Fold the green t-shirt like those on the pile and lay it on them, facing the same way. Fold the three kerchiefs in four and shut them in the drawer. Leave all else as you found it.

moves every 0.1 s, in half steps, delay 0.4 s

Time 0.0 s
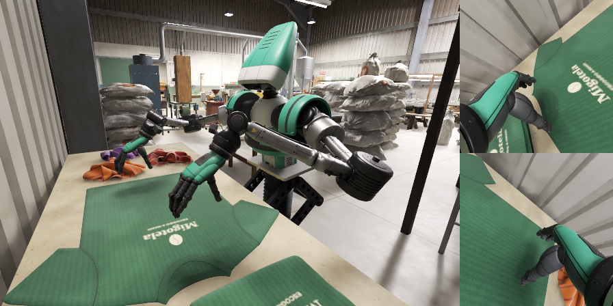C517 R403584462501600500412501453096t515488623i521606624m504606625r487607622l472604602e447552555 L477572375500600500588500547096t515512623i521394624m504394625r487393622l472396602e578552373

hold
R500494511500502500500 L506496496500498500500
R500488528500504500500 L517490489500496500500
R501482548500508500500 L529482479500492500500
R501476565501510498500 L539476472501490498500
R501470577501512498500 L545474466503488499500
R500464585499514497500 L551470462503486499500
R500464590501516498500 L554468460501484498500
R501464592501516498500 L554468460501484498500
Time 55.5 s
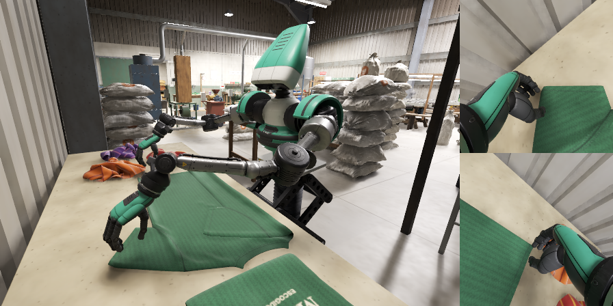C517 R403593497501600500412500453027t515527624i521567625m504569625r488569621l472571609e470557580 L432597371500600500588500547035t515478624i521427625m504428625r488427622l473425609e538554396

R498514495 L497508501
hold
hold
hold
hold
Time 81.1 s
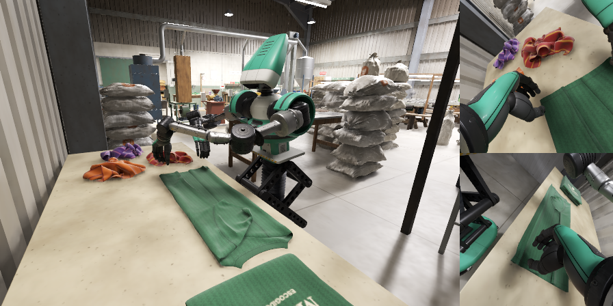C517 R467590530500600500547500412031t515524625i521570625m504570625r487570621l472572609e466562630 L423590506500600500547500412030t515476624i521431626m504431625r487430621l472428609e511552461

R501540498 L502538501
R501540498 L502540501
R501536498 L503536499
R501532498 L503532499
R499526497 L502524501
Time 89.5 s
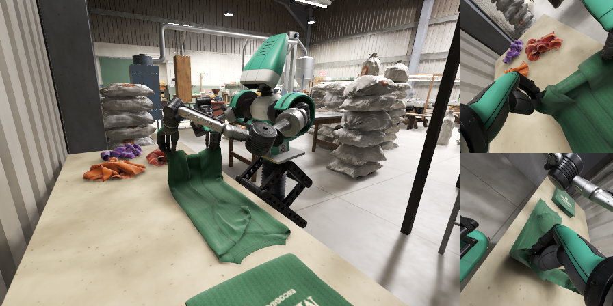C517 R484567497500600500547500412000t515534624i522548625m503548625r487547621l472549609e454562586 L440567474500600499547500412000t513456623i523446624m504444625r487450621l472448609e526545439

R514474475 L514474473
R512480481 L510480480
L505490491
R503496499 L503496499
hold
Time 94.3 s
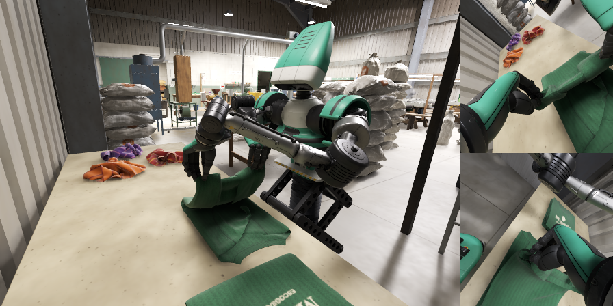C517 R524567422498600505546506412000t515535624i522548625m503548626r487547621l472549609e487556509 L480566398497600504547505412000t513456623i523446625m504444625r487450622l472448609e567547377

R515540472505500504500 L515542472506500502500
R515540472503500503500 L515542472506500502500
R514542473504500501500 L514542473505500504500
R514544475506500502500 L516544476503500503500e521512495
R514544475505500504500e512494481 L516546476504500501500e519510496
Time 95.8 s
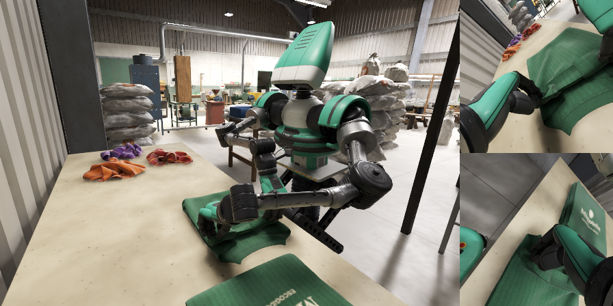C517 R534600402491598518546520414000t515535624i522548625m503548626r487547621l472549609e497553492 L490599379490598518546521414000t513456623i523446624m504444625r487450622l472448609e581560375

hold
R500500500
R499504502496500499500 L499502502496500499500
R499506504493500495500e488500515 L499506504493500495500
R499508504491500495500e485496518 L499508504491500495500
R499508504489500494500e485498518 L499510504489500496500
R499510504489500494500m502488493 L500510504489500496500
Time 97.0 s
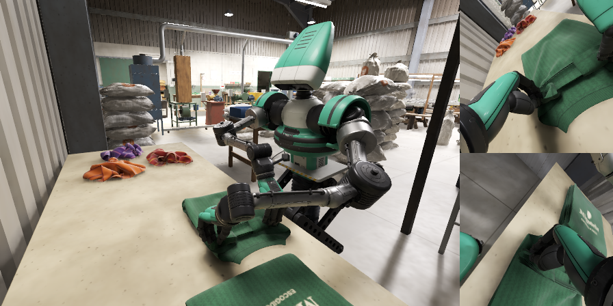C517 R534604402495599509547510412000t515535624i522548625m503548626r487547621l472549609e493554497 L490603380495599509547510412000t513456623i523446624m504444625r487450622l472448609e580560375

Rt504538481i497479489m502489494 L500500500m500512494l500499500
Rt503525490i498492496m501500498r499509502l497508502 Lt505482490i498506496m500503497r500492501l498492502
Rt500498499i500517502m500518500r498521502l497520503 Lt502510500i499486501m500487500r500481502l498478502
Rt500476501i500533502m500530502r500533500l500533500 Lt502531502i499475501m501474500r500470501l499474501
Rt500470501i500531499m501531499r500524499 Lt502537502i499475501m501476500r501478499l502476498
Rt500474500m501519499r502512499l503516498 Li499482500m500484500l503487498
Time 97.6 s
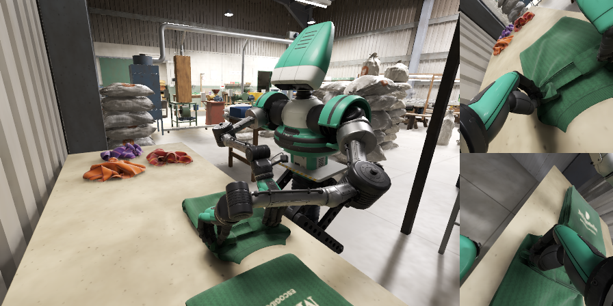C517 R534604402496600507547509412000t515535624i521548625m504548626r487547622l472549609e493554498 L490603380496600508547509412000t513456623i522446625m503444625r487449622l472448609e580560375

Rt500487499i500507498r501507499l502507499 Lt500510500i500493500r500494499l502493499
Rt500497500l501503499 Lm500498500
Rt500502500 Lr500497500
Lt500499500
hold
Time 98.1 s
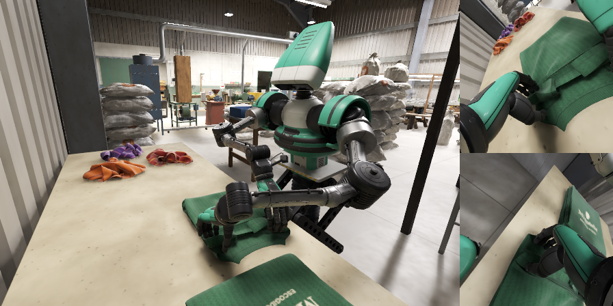C517 R534604402496600508547509412056t515511625i521582626m504582626r487579622l471583610e493555498 L490603380496600508547509412055t515489624i521419625m504418625r488420622l472417610e580560375

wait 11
L500500500498500499500
R499500502495500496500 L499498502494500498500
R497498501489500494500 L500498504491500495500
R497498503486500492500 L500498504486500492500
R496498505482500491500 L500498506482500491500
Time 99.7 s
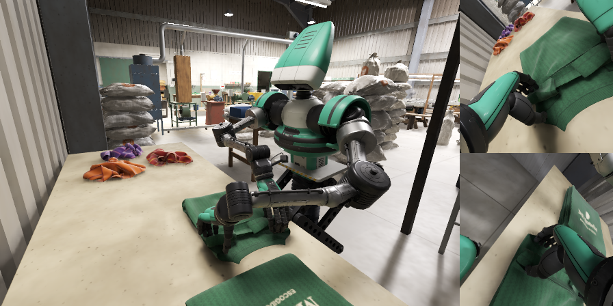C517 R534604402496600508547509412059t515510624i521583625m504583625r487584622l472586609e493555498 L490603380496600508547509412058t515490624i521417626m504417625r488416622l473414610e580560375

R496498505480500490500 L500496506480500490500
R497498503482500491500 L500496506481500488500
R497500503485500490500 L500498504484500492500
R497500503488500493500 L501500503488500493500
L499498502
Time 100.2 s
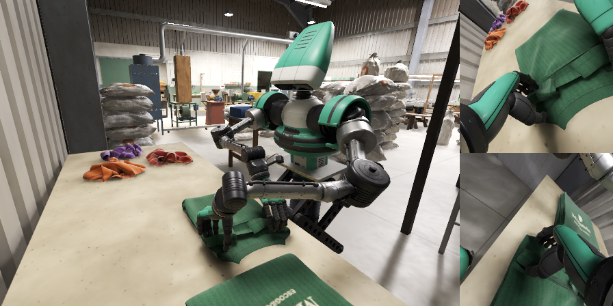C517 R534604403502600495547495412059t515510624i521583625m504583625r487584622l472586609e491558503 L490603380502600496547495412058t515490624i521417626m504416625r488416622l473414610e579558375

R500500500498500499500t499500500 Li500499499
hold
R500500500t499500501
Li499499500
R501500498 L503500499m500500501
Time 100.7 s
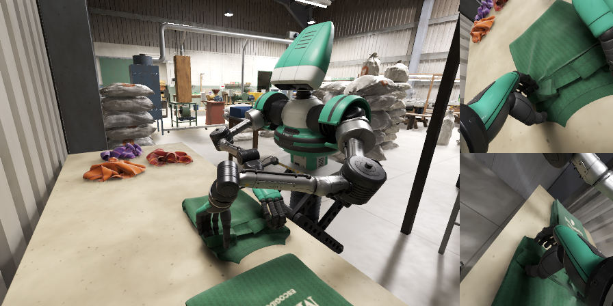C517 R533603403508598484546483413058t515510624i521583625m504583625r487584622l472586609e490563510 L491602381508599485546483413058t515490624i521417625m504416625r488416622l473414610e577556375

R503500493 L505500493i500499501
R506500485 L509500486
R509500478 L516500480m500501500
R513500471t500501499 L518500475i500501500
R515500465t501501499 L523500468
R515500461 L526502465
R516502459e521490463 L527502463i500501500
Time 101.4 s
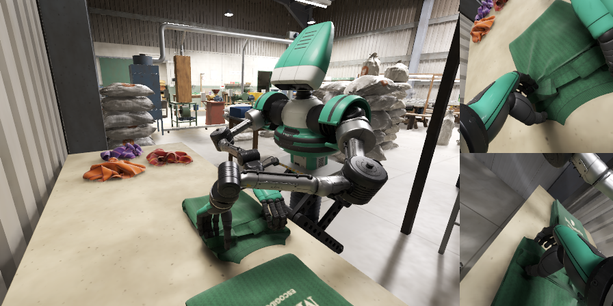C517 R534604400508598485546483413059t514510625i521583625m504583625r487584622l472586609e491563507 L492602379508599485546483413059t515490624i521415626m504416626r488416622l473414610e579556374

R517502461e517480461 L524504464
R515502465e513476466 L521504467m499501499
R513500473e513482473 L518500470
R510484478 L513486477
R508470486 L511472483
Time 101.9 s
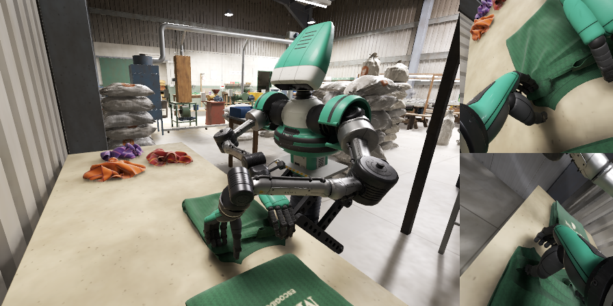C517 R538604390508599485546483413058t515510624i521583625m504583625r487584622l472586609e496560497 L498603370508599485546483413058t515490624i521416625m504417626r488416622l473414610e583555373

R505460491e496470488 L508464490m501499500
R502456494e488458491 L504460495
R502456501e489464496 L501460498
R500458504e491476501 L498462499
R497458507e490480505 L498460499
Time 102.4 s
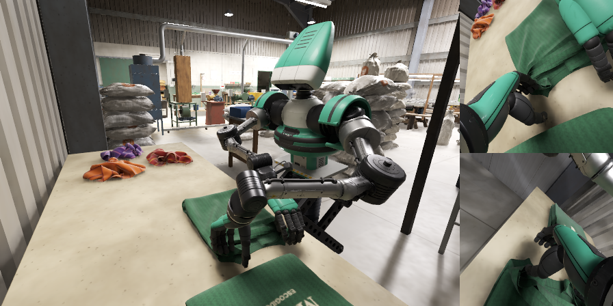C517 R541600384508599485546483413058t515511624i521583625m504583625r487584622l472586609e498554491 L502600363508599485546483413057t515490624i521417625m503418625r488416622l473414610e585553371

R498460512e486470508 L497462501
R497464514e484462509 L497462501
R494468515e485468511 L497466501
R494476515e488484510 L497474501
R496480511e490490509 L497478501
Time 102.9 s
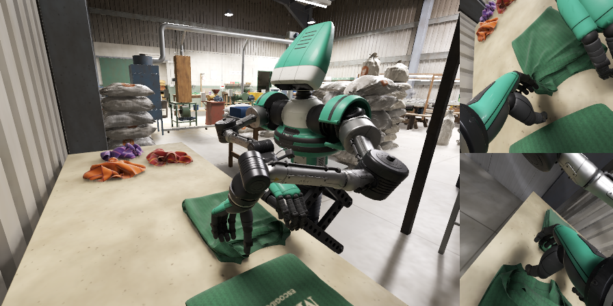C517 R541589385508598484546483413058t515511624i521583625m504583625r487584622l472586609e495546492 L502589362508599485546483413058t515490624i521417625m504417625r488416622l473414610e584550371

R498490506
R499496502
L500498500
hold
hold
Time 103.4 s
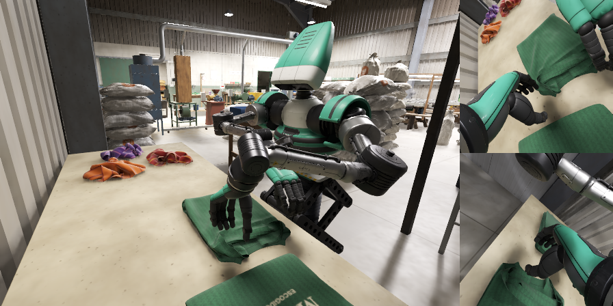C517 R540582388508598484546483413058t515511624i521583625m504583625r487584622l472586609e492541494 L502582363508599485546483413058t515490624i521417625m504417625r488416622l473414610e583548370

hold
R492496514500506500500 L499500504
R483492528503514499500 L497500507498500499500
R474488541503520499500 L496500511
R468486550504524501500 L494498515
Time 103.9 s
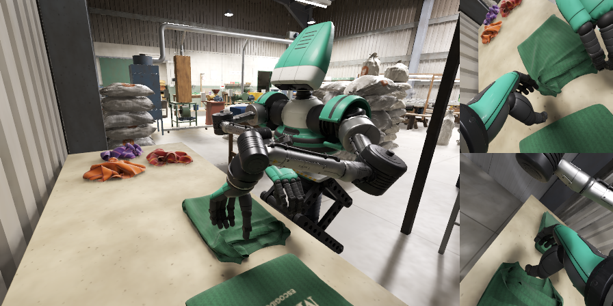C517 R539582388508599485546483413058t515511624i521583625m504583625r487584622l472586609e492541494 L501582363508599485546483413058t515490624i521417625m504417625r488416622l473414610e583548370

R462484556504530500500 L492498516
R458484559506532500500e470474557 L492498516498500499500
R458484559506534500500e476474553 L494500517e497494501
R459484557506534500500e481478550 L494500517498500499500
R462486554506534500500 L494498517
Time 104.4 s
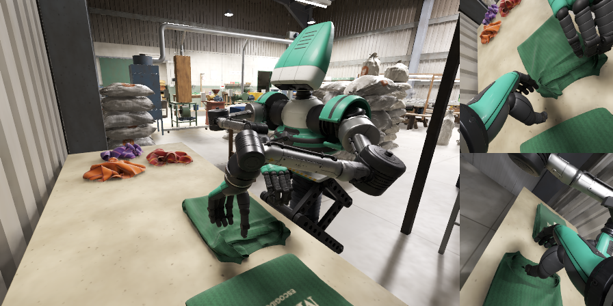C517 R532579400505599486527485405058t515511624i521584625m504583625r487584622l472586609e484537505 L500582366508598484546482413058t515490624i521417625m504417625r488416622l473414610e582548371

R463490552506534500500 L493500519
R461490547506532500500 L493500519498500499500
R461492545506532500500 L493500519
R465494542506534500500 L495500519
R466496538506534500500 L495500519
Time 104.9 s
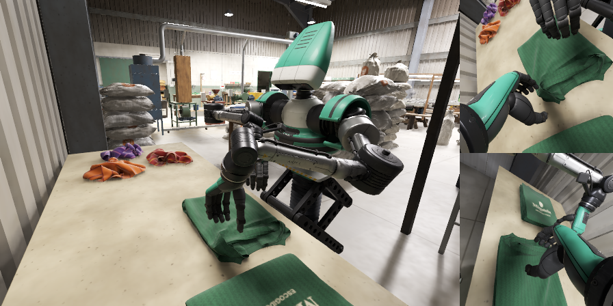C517 R522576414501599489499489401058t515511624i521583625m504583625r487584622l472586609e480533517 L498582370509598483546481413058t515490624i521417625m504417625r488416622l473414610e581547371

R467498537506534500500e497484520 L499500521
R466500534504534500500 L502502522
R466500532503534499500 L506506524
R467498530503534499500 L511508528
R468498528503534499500 L517510530
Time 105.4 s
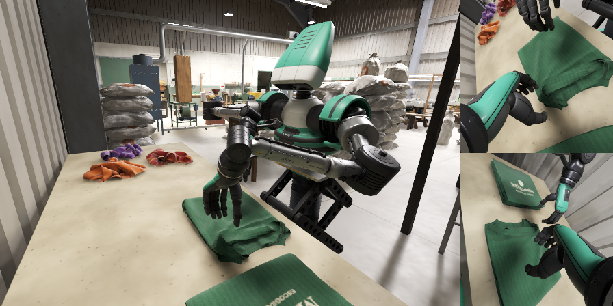C517 R511574427499600495465495407058t515511624i521584625m504583625r487584622l472586609e478530527 L497582375509598482546480414058t515490624i521417625m504417625r488416622l473414610e580548371

R467500526503532499500 L520512533
R467500524504532500500 L521514534
R468500522504534500500 L525516535
R471498519503532499500e500490500 L524514533
R475500514503528499500 L523512530
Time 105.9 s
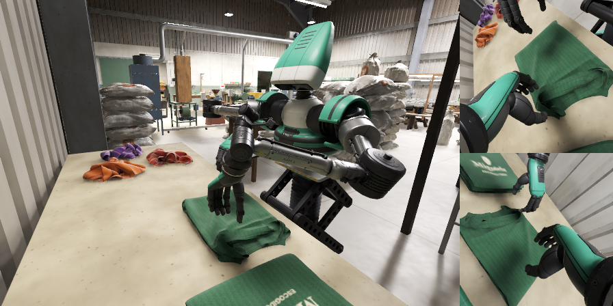C517 R502574435499600497437497422058t515511624i521583625m504583625r487584622l472586609e477529532 L500584383509598482546480414058t515490624i521417625m504417625r488416622l473414610e585550371

R479500509503522499500 L521512525
R485498507500516500500 L514508518e514494497
R492498503500508500500 L507504509
R499500502
hold
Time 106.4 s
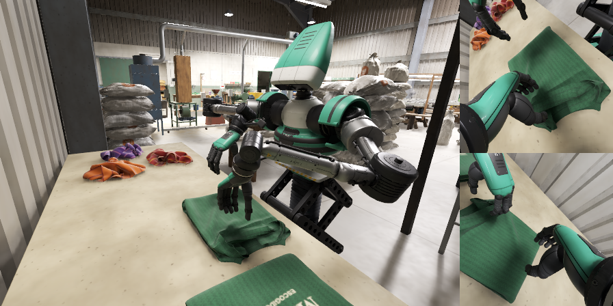C517 R494574440500600500418500442058t515511624i521583625m504583625r487584622l472586609e477528532 L506588391509598482546480414058t515490624i521417625m504417625r488416622l473414610e591552370

hold
R497500501500506500500 L504512501
R495500502500512500500 L509524505498500499500
R492498503500516500500 L513534505
R490498505500520500500 L513540505
R490500503500524500500 L514540503
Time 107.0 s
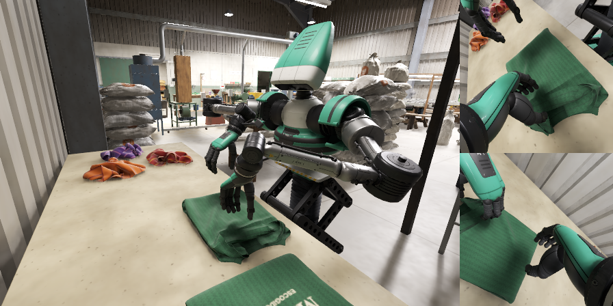C517 R493574440500600500416500446058t515511624i521584625m504583625r487584622l472586609e477528532 L507589393509598482546480414058t515490624i521417625m504417625r488416622l473414610e592552369

R490500503500526500500 L513534501
R493498502500524500500 L511524498
R496500500500520500500 L510512491
R498500499500514500500 L515504478
R498500499502510501500 L519500467
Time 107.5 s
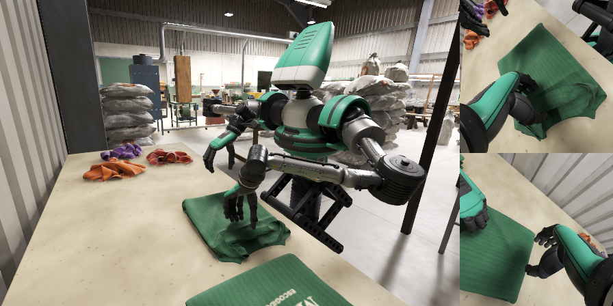C517 R491574441500600500407500462058t515511624i521584625m504583625r487584622l472586609e478528528 L511599394510598481546479414058t515490624i521417625m504417625r488416622l473414610e597554370

R499498497500508500500 L522500459
R498498499500508500500 L525500456
R500500500500506500500e502492494 L525500456
R500500500500506500500 L525502458
L523502457
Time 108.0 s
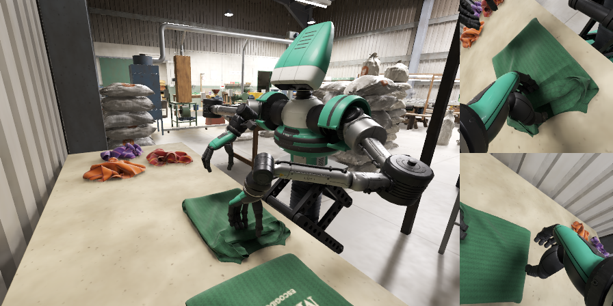C517 R489574441500600500403500477058t515511624i521584625m504583625r487584622l472586609e478528525 L514602388510598481546479414058t515490624i521417625m504417625r488416622l473414610e601553369

R498500499500504500500 L522504459
R498500499500506500500 L518500468
Re502486494 L513494477
R498498499500504500500 L509476482
R498498499e503480497 L507460488
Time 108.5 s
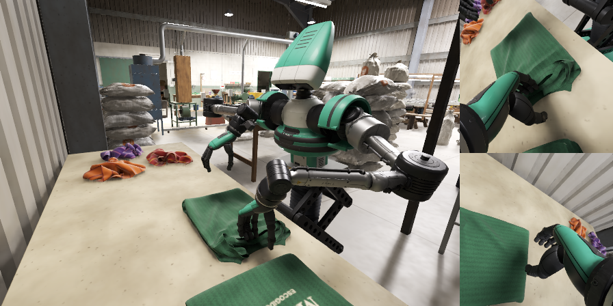C517 R489574441500600500402500482058t515511624i521584625m504583625r487584622l472586609e478527524 L521602376509598481546479414058t515490624i521417625m504417625r488416622l473414610e607550369

L505454493
R500498500499502502500 L501456496
L496458500
L489460502
L484464503
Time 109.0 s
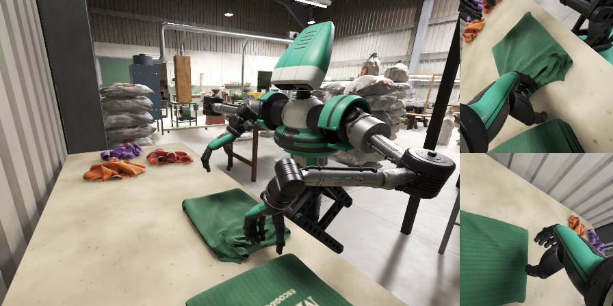C517 R489574440500600500401500486058t515511624i521584625m504583625r487584622l472586609e479524523 L524596371509598481546479414058t515490624i521417625m504417625r488416622l473414610e609547368

R501500498 L481466506
R501500496500502500500 L475464510
L470466510
R501498498 L468470511
R501498498 L467474513
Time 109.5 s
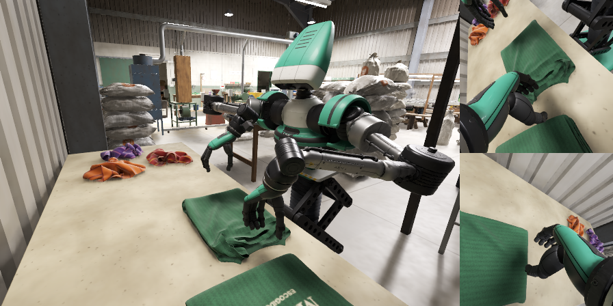C517 R489574440500600500401500487058t515511624i521584625m504583625r487584622l472586609e479524522 L522587371510598481546479414058t515490624i521417625m504417625r488416622l473414610e607546368

R503500499 L472480511
R503500499 L479486509
L489492507
hold
hold
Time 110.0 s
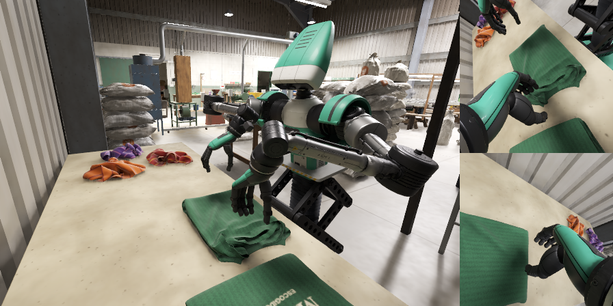C517 R489574439500600500401500488058t515511624i521583625m504583625r487584622l472586609e479524521 L513578374510598481546479414058t515490624i521417625m504417625r488416622l473414610e595547368

L505508508
L509518516
L510528523e520502497
L513536527
L513544527
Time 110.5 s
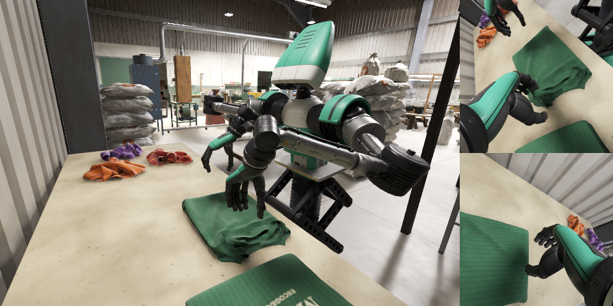C517 R489574439500600500401500487058t515511624i521583625m504583625r487584622l472586609e479524521 L511577375510598481546479414058t515490624i521417625m504417625r488416622l473414610e594547368

L512550524
L510554519
L507554511
L503552508
L502548505
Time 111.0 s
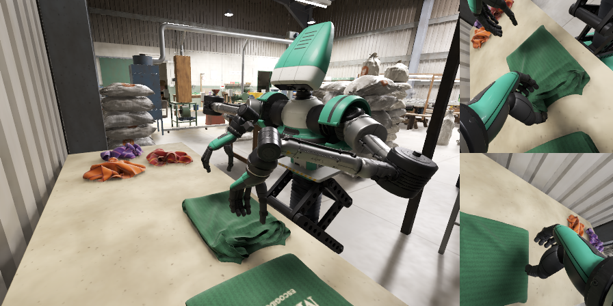C517 R489574439500600500401500487058t515511624i521584625m504583625r487584622l472586609e479524521 L514586382510598481546479414058t515490624i521417625m504417625r488416622l473414610e600549368

L503540503
L502530501
L502516501
hold
hold
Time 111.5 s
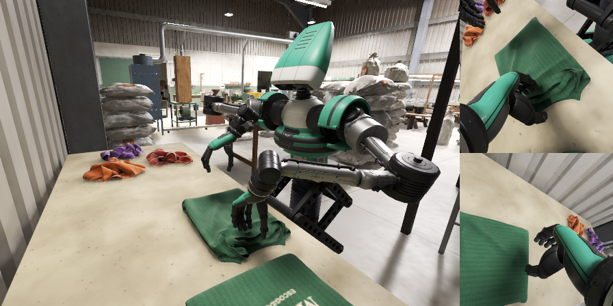C517 R489574439500600500401500487058t515511624i521584625m504583625r487584622l472586609e479524521 L516599384510598481546479414058t515490624i521417625m504417625r488416622l473414610e602552369

hold
hold
L503500493
L508500484
L513500477
L517500472
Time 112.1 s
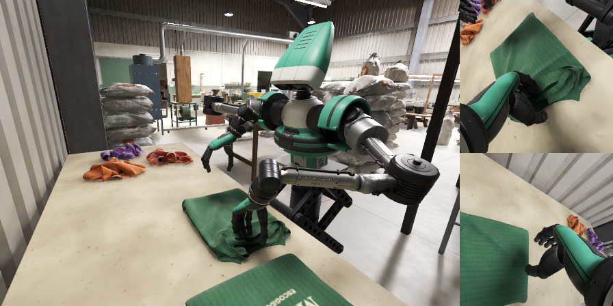C517 R489574439500600500401500487058t515511624i521584625m504583625r487584622l472586609e479524521 L516604384510598481546479414058t515490624i521417625m504417625r488416622l473414610e602553369

L520500465
L521500461
L520498465
L515494472
L512478481
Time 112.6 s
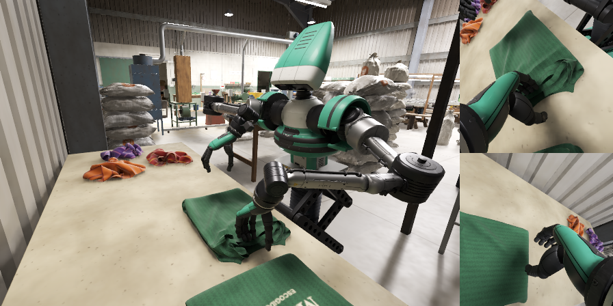C517 R489574439500600500401500487058t515511624i521583625m504583625r487584622l472586609e479524521 L519604377510598481546479414058t515490624i521417625m504417625r488416622l473414610e606552369

L507462488
L502454494
L501456498502498501500
L500462500502494501500e503484497
L496468499504492501500
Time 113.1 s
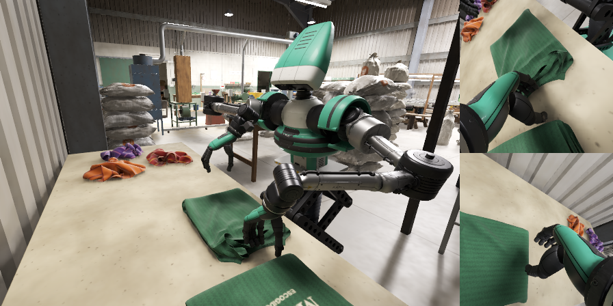C517 R489574439500600500401500487058t515511624i521584625m504583625r487584622l472586609e479524521 L523599370509598481546479414058t515490624i521417625m504417625r488416622l473414610e609549368

L493472502505490504500
L489474502505488504500
L486474503503488503500
L481474506503490503500
L476476506505490504500
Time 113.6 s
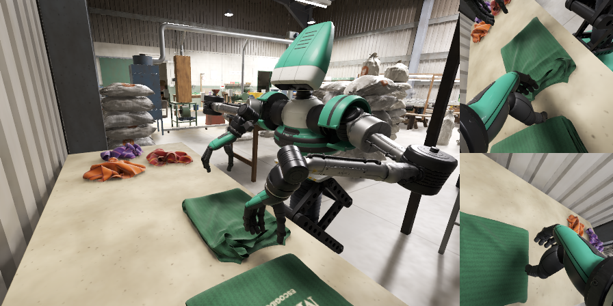C517 R489574439500600500401500487058t515511624i521584625m504583625r487584622l472586609e479524521 L522590370509598484551482416058t515490624i521417625m504417625r488416622l473414610e609546368

L474476507505488504500
L470478510503488503500
L469478509503490503500
L464480510505490504500
L461482513505488504500
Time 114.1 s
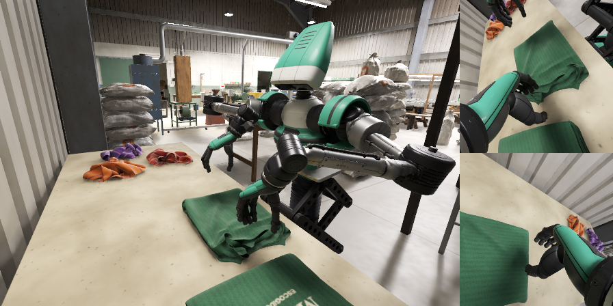C517 R489574439500600500401500487058t515511624i521584625m504583625r487584622l472586609e479524521 L517583372507599489561487421058t515490624i521417625m504417625r488416622l473414610e606546368

L456482515503488503500
L453484516503490503500
L451486518502490505500
L448488519504488506500
L444490519505488504500
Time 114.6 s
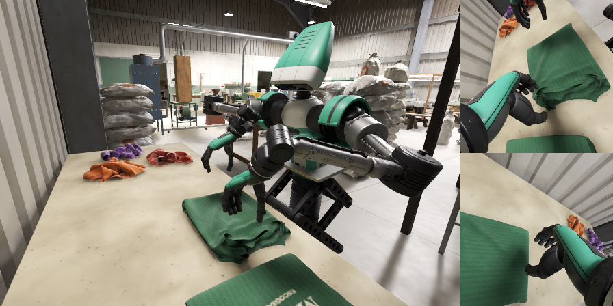C517 R489574439500600500401500487058t515511624i521584625m504583625r487584622l472586609e479524521 L506578375505600494569492428058t515490624i521417625m504417625r488416622l473414610e598548368

L443490521503490503500
L444494524503490503500
L447496522503490503500e462496509
L457498518501492503500
L468496511500496504500
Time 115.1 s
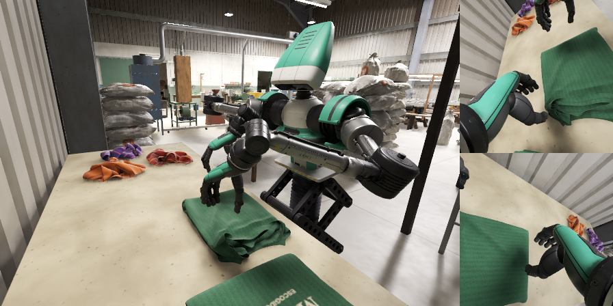C517 R489574439500600500401500488058t515511624i521584625m504583625r487584622l472586609e479524521 L492575381502600498576497435058t515490624i521417625m504417625r488416622l473414610e586549370

L483500506501498503500
hold
hold
L502498501
hold
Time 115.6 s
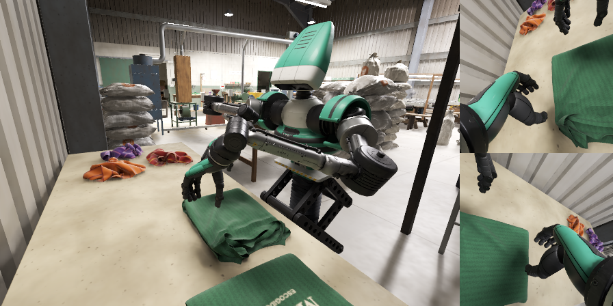C517 R489574439500600500401500487058t515511624i521584625m504583625r487584622l472586609e479524521 L481574385500600500580500440058t515490624i521417625m504417625r488416622l473414610e578549372

hold
hold
L503498499
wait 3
B500501499
B498504496
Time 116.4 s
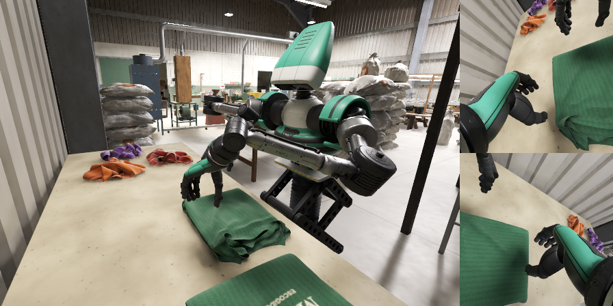C517 R489574439500600500401500487058t515511624i521584625m504583625r487584622l472586609e479524521 L481574385500600500580500440058t515490624i521417625m504417625r488416622l473414610e579549372

B496509492
B495513489
B494518485
L501500498 B492522480
B490526476
B489530473
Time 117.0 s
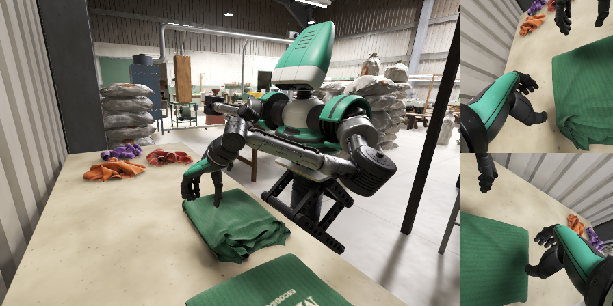C517 R490574439500600500401500489058t515511624i521584625m504583625r487584622l472586609e483524521 L481574385500600500579500438058t515490624i521417625m504417625r488416622l473414610e579549370

B488534469
B486537466
B485540464
B485543461
B484546459
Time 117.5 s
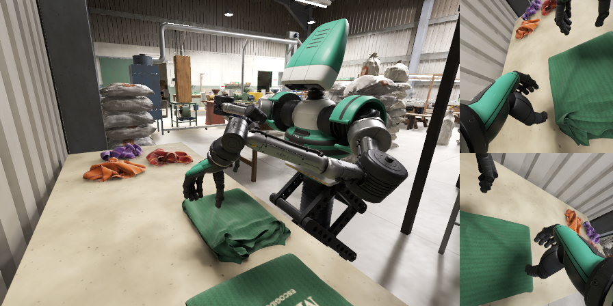C517 R496574438500600500400500497058t515511624i521584625m504583625r487584622l472586609e493524520 L483574385500600500574500433058t515490624i521417625m504417625r488416622l473414610e579549363

B483548457
B483549455
B482551454
B482552453
B482552452
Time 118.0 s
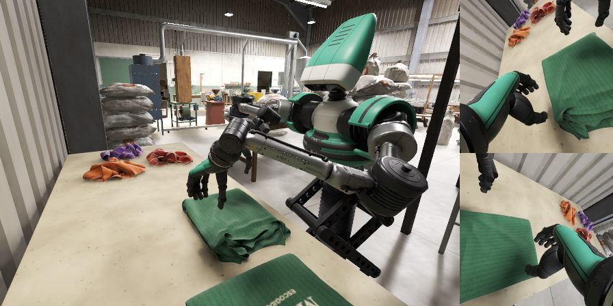C517 R507574434500600500401500512058t515511624i521583625m504583625r487584622l472586609e520524515 L486574384500600500562500422058t515490624i521417625m504417625r488416622l473414610e577549345

B482553453
B481553453
B482551453
B482550455
B483549456
